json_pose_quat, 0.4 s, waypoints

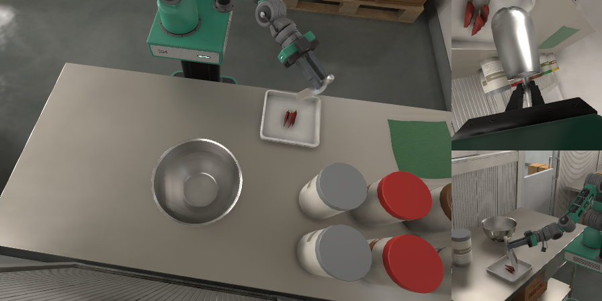R 355 514 200, 67 69 -28, -68 72 14, 18. Camera 884 292 836, -38 -5 -92, -15 99 1
{"arm": {"position": [0.355, 0.514, 0.200], "rotation": [0.534, -0.259, 0.758, 0.272], "gripper": 0.018}}

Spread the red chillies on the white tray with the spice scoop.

{"arm": {"position": [0.353, 0.510, 0.170], "rotation": [0.527, -0.285, 0.756, 0.264], "gripper": 0.001}}
